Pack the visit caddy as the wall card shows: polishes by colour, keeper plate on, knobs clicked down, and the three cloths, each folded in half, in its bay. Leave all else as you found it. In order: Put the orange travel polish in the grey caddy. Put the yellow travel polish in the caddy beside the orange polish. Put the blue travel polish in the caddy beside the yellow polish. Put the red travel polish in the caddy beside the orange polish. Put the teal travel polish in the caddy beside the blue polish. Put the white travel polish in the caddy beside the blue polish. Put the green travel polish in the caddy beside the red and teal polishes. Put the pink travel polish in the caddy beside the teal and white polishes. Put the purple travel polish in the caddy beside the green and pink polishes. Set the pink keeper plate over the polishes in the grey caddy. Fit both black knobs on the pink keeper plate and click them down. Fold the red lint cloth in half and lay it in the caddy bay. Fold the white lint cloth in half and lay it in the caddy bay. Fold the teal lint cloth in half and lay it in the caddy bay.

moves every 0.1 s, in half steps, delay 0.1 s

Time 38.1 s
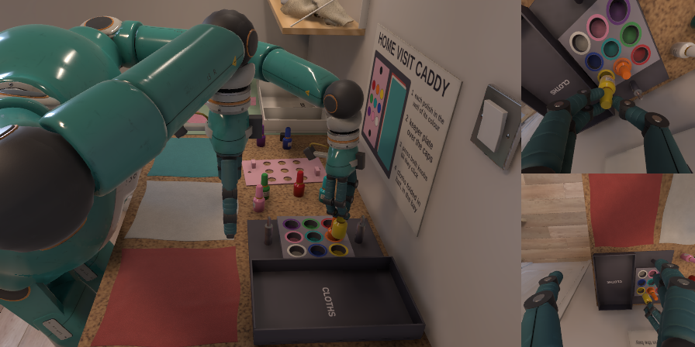C531 R492591380500600499493501600126t500425646i512574647m488574647e459545314 L548630422511599492557500582008t500513645i512486647m488490647e490567481

L504524499
L502514499
hold
L500502500
hold
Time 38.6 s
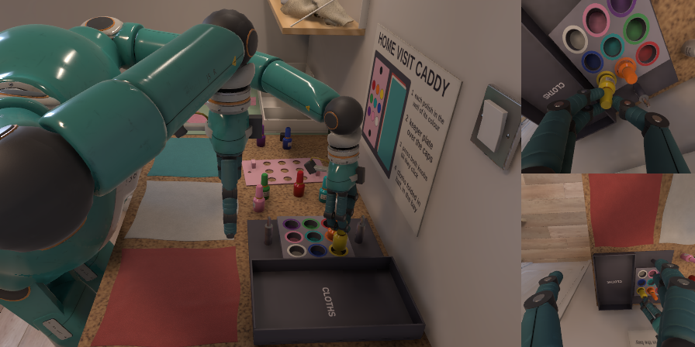C531 R492591380500600499493501600126t500425646i512574647m488574647e459545314 L549635422511599492557500582008t500513645i512486647m488490647e490569480

hold
L499502498
L499502498501500497500
L499504498
L499504498501500497500
L499506498
L500506500
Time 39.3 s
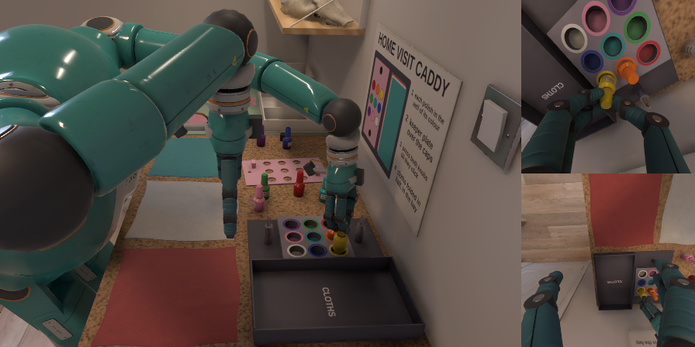C531 R492591380500600499493501600126t500425646i512574647m488574647e459545314 L548636421513599492557499582008t500513645i512486647m488490647e490569480

L500508500
L500508500
L500508500
L500508500
L500508500
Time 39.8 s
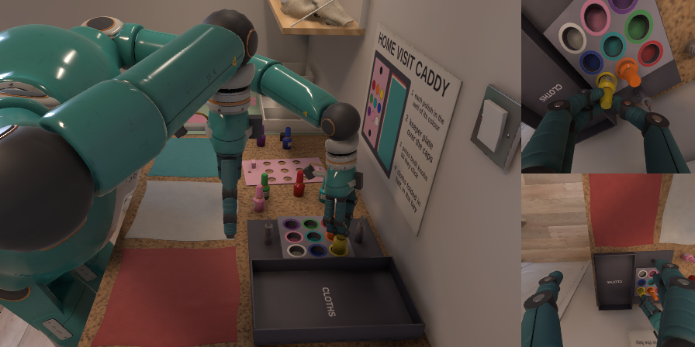C531 R492591380500600499493501600126t500425646i512574647m488574647e459545314 L548638421513599493557499582008t500513645i512486647m488490647e490571480

L500506500
L500506500
L500508500
L500508500
L500508500
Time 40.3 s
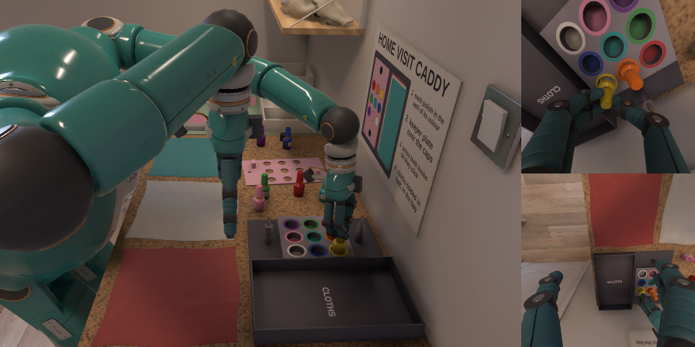C531 R492591380500600499493501600126t500425646i512574647m488574647e459545314 L548640421513599493557499582008t500513645i512486647m488490647e489572479

L500506500
hold
Lt500491496m500508497
Lt500489496i500507498m500509497
L500500500t500488495i500508497m500510496
hold
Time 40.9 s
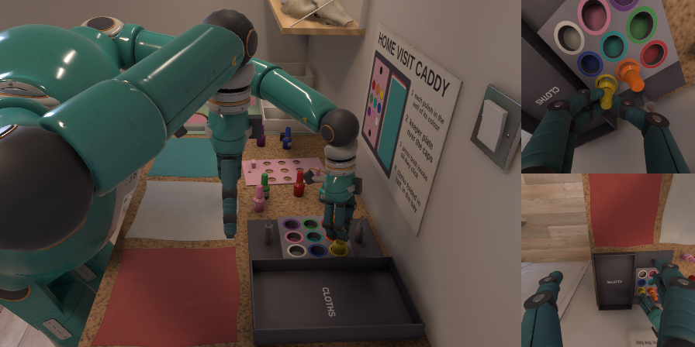C531 R492591380500600499493501600126t500425646i512574647m488574647e459545314 L548640421513599493557499582007t500512645i512487646m488490647e489572479

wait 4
Lt500490496i500507498m500508497
Lt500495498i500503499m500504499
Lt500501500i500499500m500499500
Lt500502500i500498500m500498500
Lt500503500i500497500m500497500
Lt500504500i500496500m500496500
Lt500506500i500494500m500491500
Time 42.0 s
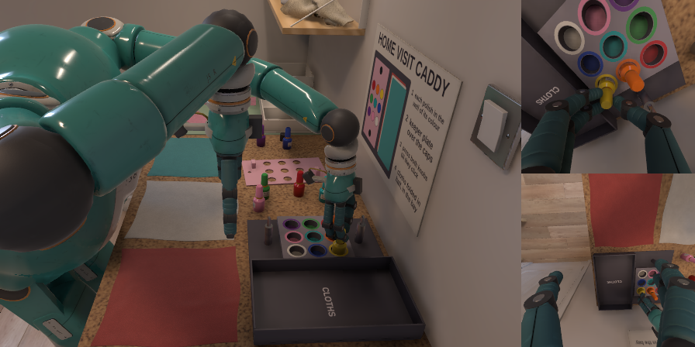C531 R492591380500600499493501600126t500425646i512574647m488574647e459545314 L548640421513599493557499582015t500517646i512483647m488486647e489572479

Lt500504500i500497500m500493500
Li500499500m500496500
hold
Lm500500499
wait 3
L500494500t500506500i500495500m500494500
L498486501i500494500
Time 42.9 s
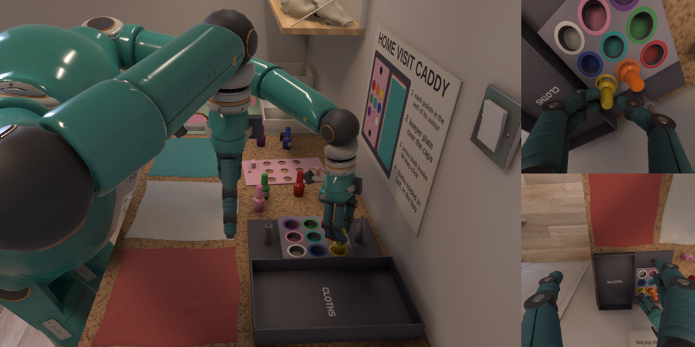C531 R492591380500600499493501600126t500425646i512574647m488574647e459545314 L548640421513599493557499582024t500521646i512480647m488480646e489572479

L498472501
L499462503
L497460510t500501500
L493468520500496500500
L487480533499492503500
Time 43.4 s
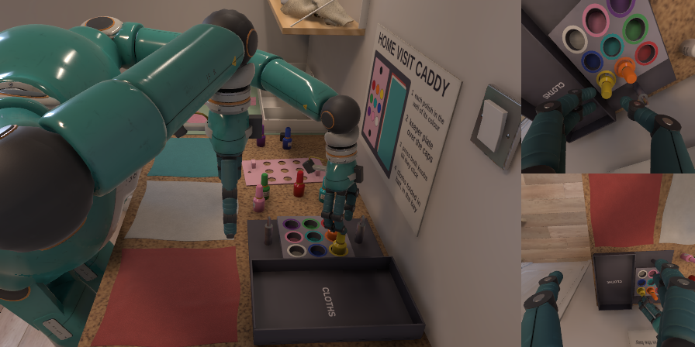C531 R492591380500600499493501600126t500425646i512574647m488574647e459545314 L548632423513599493557498582034t500526646i512475647m488475646e491567484

L484490547499488503500
L477498562501484504500
L470502574502482506500
L468504583500480506500
L467504588500478506500
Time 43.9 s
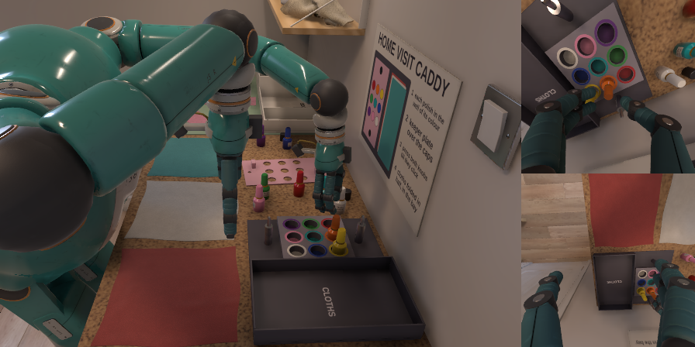C531 R492591380500600499493501600126t500425646i512574647m488574647e459545314 L541630441511599495543500590034t500526646i512475647m488475646e492564505

L467502588500476506500
L467502588502476506500
L467502586502478506500
L467504588500478506500
L468504589500478506500
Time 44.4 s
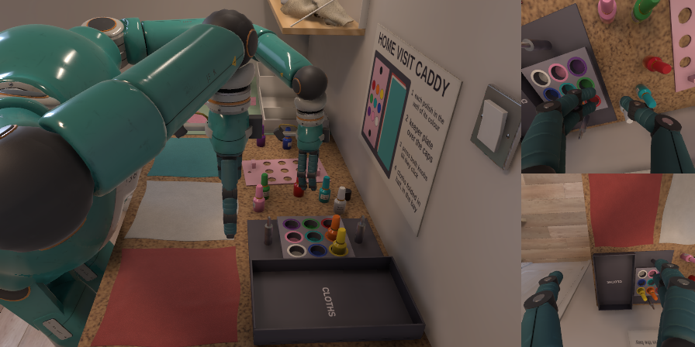C531 R492591380500600499493501600126t500425646i512574647m488574647e459545314 L532631464508600498523501597034t500526646i512475647m488475646e487562528

L470504589502478506500
L472508588502480506500
L476510588500482506500
L479512590500486506500
L481514591501488504500e456492560
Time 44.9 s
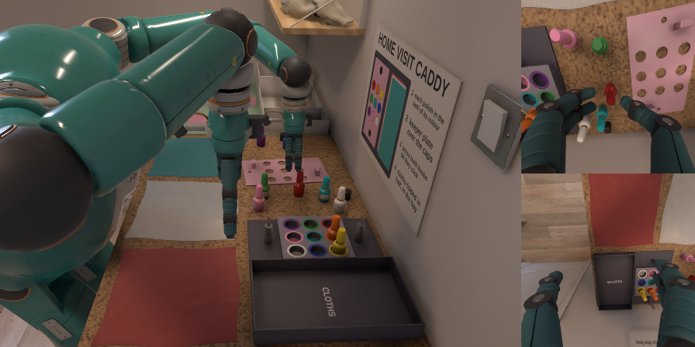C531 R492591380500600499493501600126t500425646i512574647m488574647e459545314 L524633488503600499505501600034t500526646i512475647m488475646e477562547

L483516590501490502500
L486518591501490502500
L486516593500490504500
L488514592500490504500
L490512592501492502500
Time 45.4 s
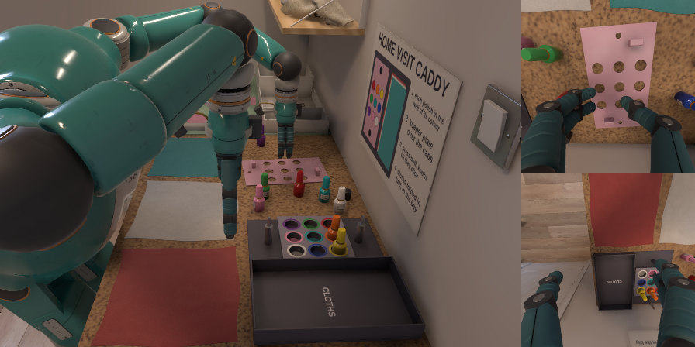C531 R492591380500600499493501600126t500425646i512574647m488574647e459545314 L520637513500600499496501600034t500526646i512475647m488475646e464561560

L491512593
L493508595
L495506592
L494504586e466490522
L495504577e473488514
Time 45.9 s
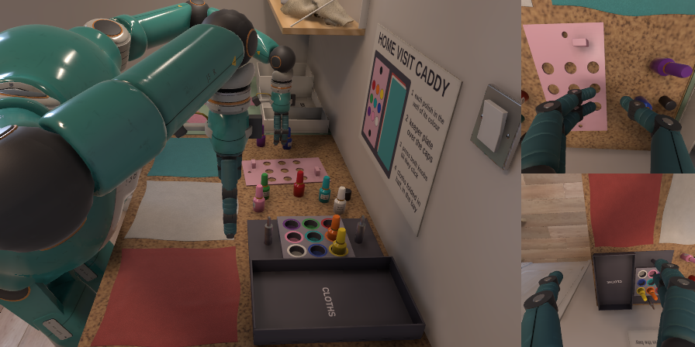C531 R492591380500600499493501600126t500425646i512574647m488574647e459545314 L518639535500600499494501600034t500526646i512475647m488475646e453560568

L499502565
L504504554
L515510539
L529508525
L535508512
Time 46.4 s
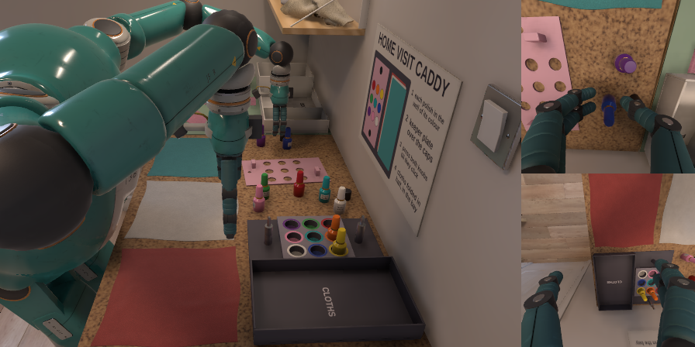C531 R492591380500600499493501600126t500425646i512574647m488574647e459545314 L520641550500600499494501600034t500526646i512475647m488475646e452560569

L534508504
L526504501
L517502500
hold
hold
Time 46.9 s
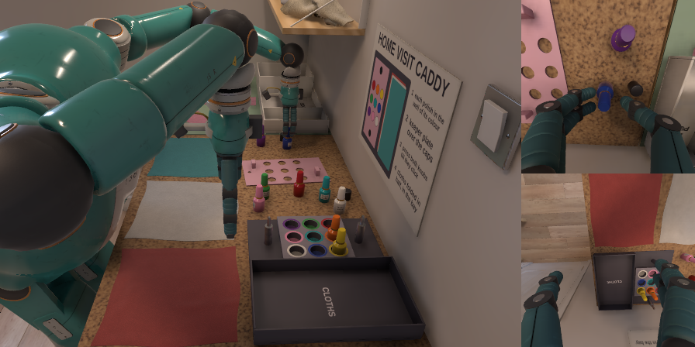C531 R492591380500600499493501600126t500425646i512574647m488574647e459545314 L527642551500600500494500600034t500526646i512475647m488475646e457563566

L500500500
hold
Lt500495500i500504500m500504500
Li500505500
L499498498t500495500i500505500m500504500
Lt500495500i500505500m500504500
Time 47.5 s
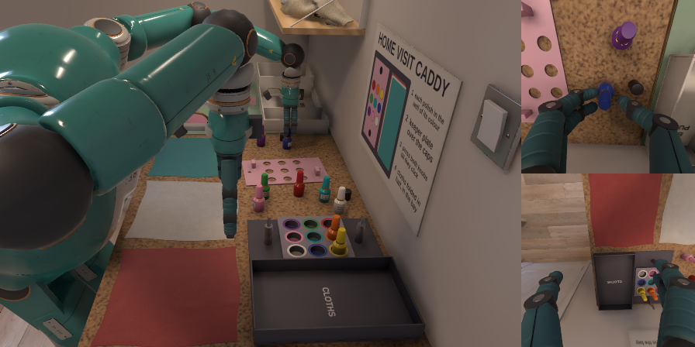C531 R492591380500600499493501600126t500425646i512574647m488574647e459545314 L527642551500600500494500600026t500521646i512479647m488479646e457563566

Lt500495500i500505500m500504500
Lt500495500i500505500m500504500
Lt500495500i500505500m500504500
Lt500495500i500505500m500504500
Lt500495500i500505500m500504500
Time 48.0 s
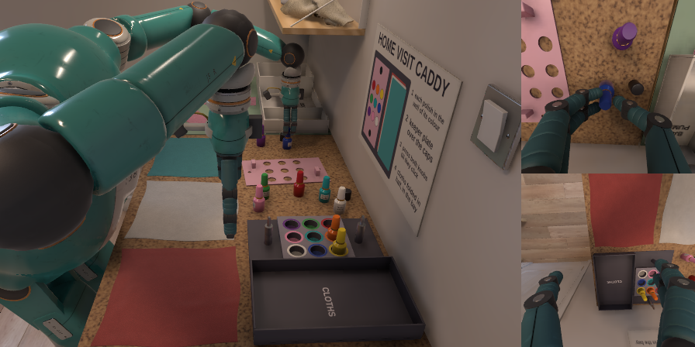C531 R492591380500600499493501600126t500425646i512574647m488574647e459545314 L527642551500600500494500600012t500514646i512486647m488484646e457563566

Lt500495500i500505500m500504500
Lt500500499i500500499m500505500
L500500500t500495498i500504498m500502499
Lt500491496i500507497m500505498
hold
Li500506498m500505498
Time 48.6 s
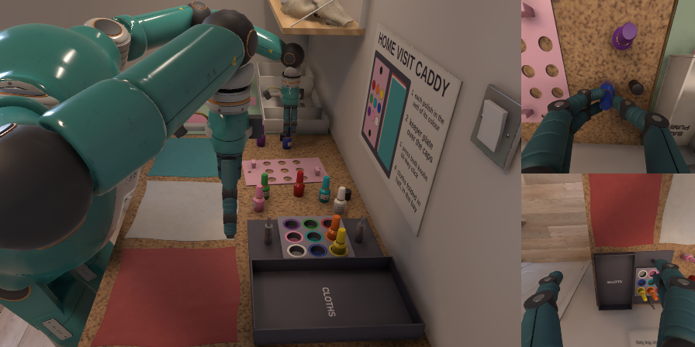C531 R492591380500600499493501600126t500425646i512574647m488574647e459545314 L527642551500600500494500600008t500512646i512487646m488486647e457563566

L500498500
L499494498
L498488494
L496484484
L494484472
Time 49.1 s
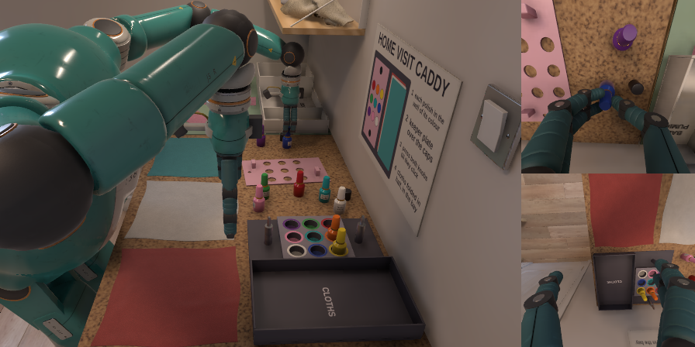C531 R492591380500600499493501600126t500425646i512574647m488574647e459545314 L527640550501600500494500600008t500512646i512487646m488486646e456561567

L491488454
L488494440
L487498426
L484498414
L484496408
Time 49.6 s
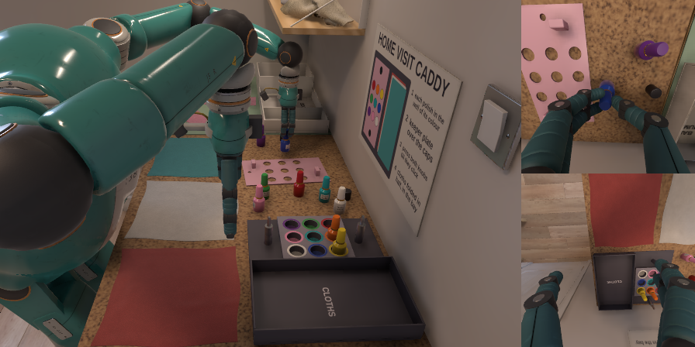C531 R492591380500600499493501600126t500425646i512574647m488574647e459545314 L523638532501600500494500600008t500512646i512487646m488486646e458561565

L484496408
L486488407e531494475
L489478410498502501500e532488473
L494464419498506501500
L498450423500508500500
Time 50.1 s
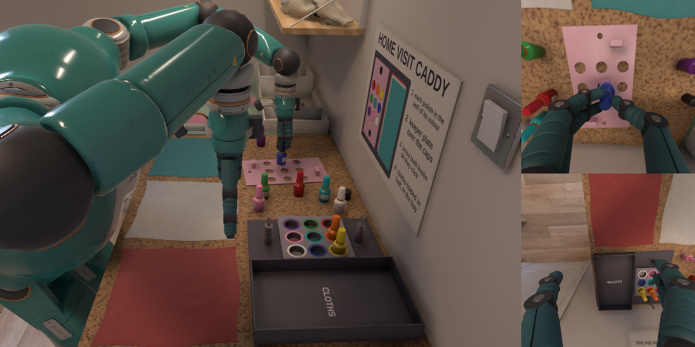C531 R492591380500600499493501600126t500425646i512574647m488574647e459545314 L520633509500600500496501600008t500512646i512487646m488486646e466559558

L501442425501510502500
L503442424501510502500
L508450420500514500500
L510462415498516501500
L515480411498518501500
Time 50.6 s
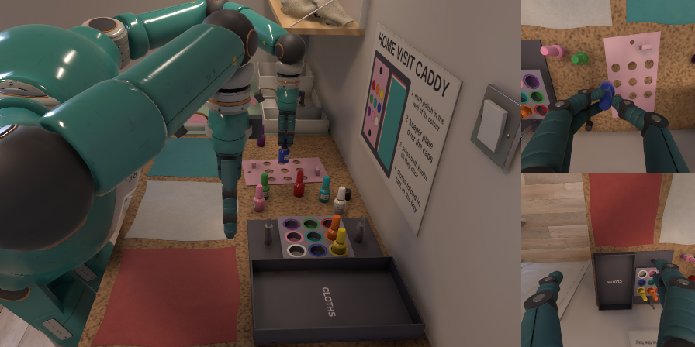C531 R492591380500600499493501600126t500425646i512574647m488574647e459545314 L521620487500600500508500600008t500512646i512487646m488486646e476555546

L521492409500520500500
L522498406500522500500
L522498406500524500500
L521500409499524498500
L521500409499522498500
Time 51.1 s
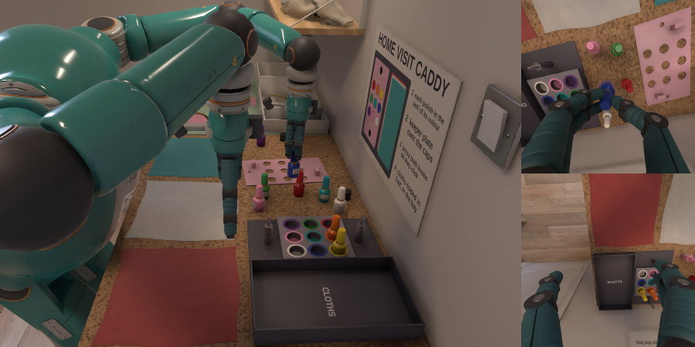C531 R492591380500600499493501600126t500425646i512574647m488574647e459545314 L526619465499600500526500597008t500512646i512487646m488486646e487556526

L521500409499522498500
L522500406500522500500
L522500406500522500500
L521500409499522498500m500506497
L517502416499520498500
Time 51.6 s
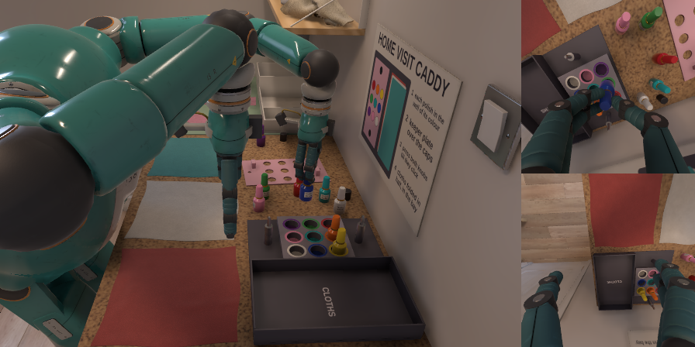C531 R492591380500600499493501600126t500425646i512574647m488574647e459545314 L532619440499600500545500589008t500512646i512487646m488486646e492558500

L517506427499518498500t500491496i500507498m500507497
L516518440499514498500t500492497i500506498m500506498
L513532454500510500500
L509544469
L507550480
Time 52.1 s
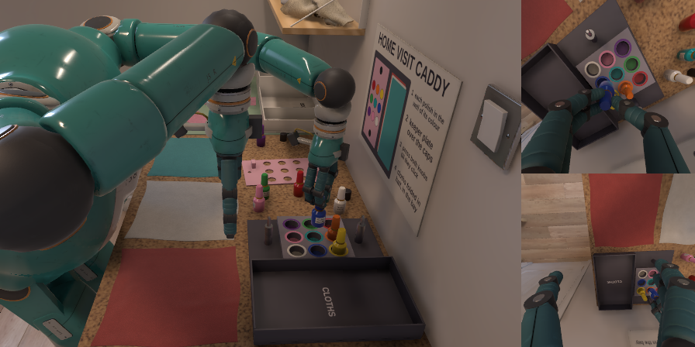C531 R492591380500600499493501600126t500425646i512574647m488574647e459545314 L536624423499600500557501582008t500512645i512487647m488486646e490563481

L506548489499500498500
L505540496
L504526499
L499516498
hold
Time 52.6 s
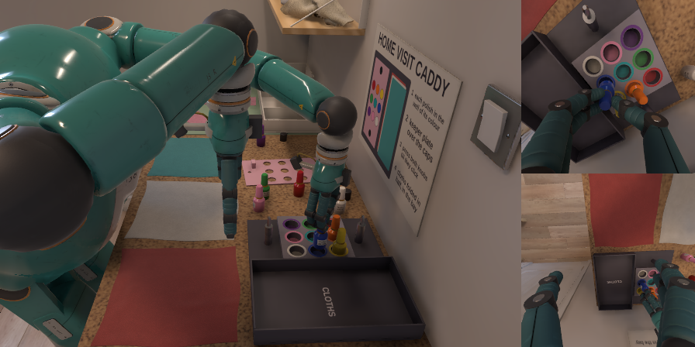C531 R492591380500600499493501600126t500425646i512574647m488574647e459545314 L537634421500600500557500582008t500512646i512487647m488486646e489568478

L500502500
hold
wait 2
L501500502
L499502503497500499500
L499504503496500500500
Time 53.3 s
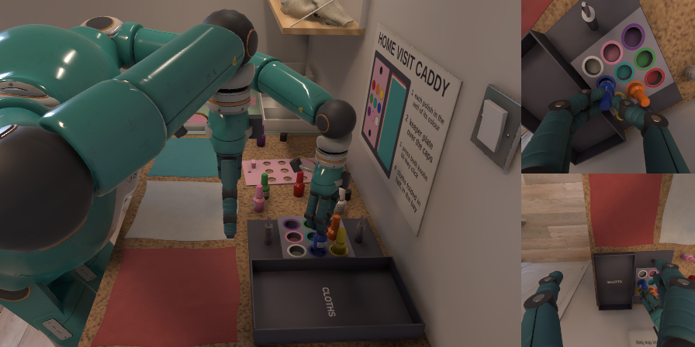C531 R492591380500600499493501600126t500425646i512574647m488574647e459545314 L537635421500600498557501582008t500512646i512487647m488486646e490568479

L498506501
L500506500
L500508500
L500508500
L500510500
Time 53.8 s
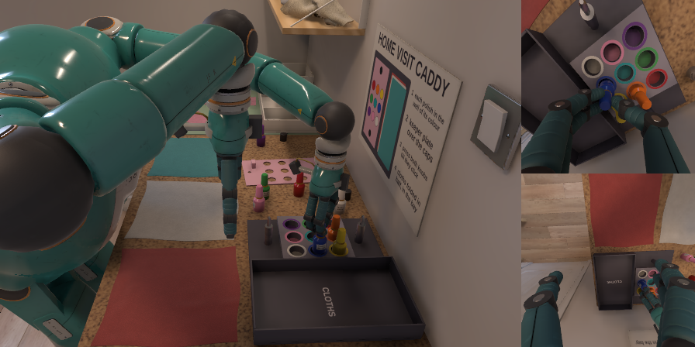C531 R492591380500600499493501600126t500425646i512574647m488574647e459545314 L537637421500600498557502582008t500512646i512487647m488486646e490569480

L500508500
L500508500
L500508500
L500508500
L500508500
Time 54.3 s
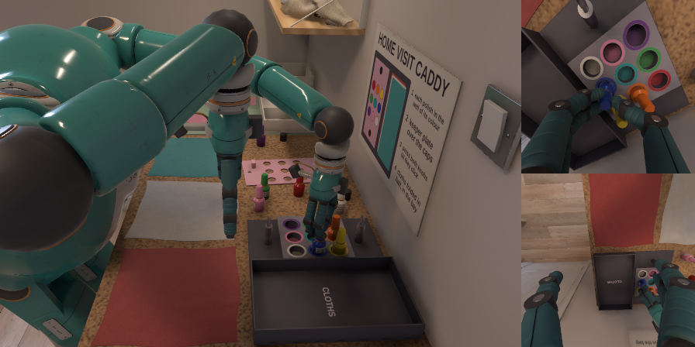C531 R492591380500600499493501600126t500425646i512574647m488574647e459545314 L537639421500600498557502582008t500512646i512487647m488486646e490571480

L500508500
L500508500
L500508500
hold
hold
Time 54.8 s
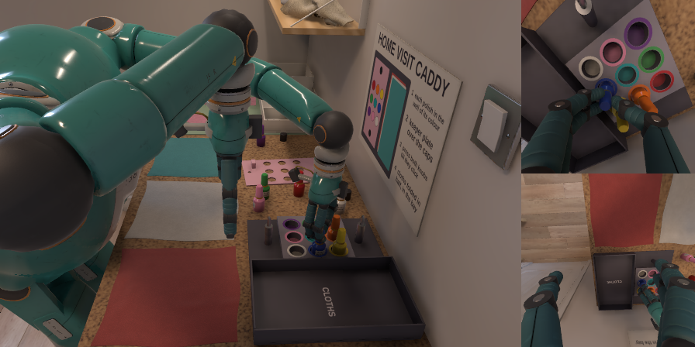C531 R492591380500600499493501600126t500425646i512574647m488574647e459545314 L537641421500600498557502582008t500512645i512488647m488486646e489572479

Lt500494498i500505499m500505499
Lt500498499i500502499m500502499
Lt500501500i500499500m500499500
Lt500502500i500498500m500498500
Lt500503500i500496500m500497500
Lt500504500i500495500m500496500
Lm500496500
Lt500504500i500498500
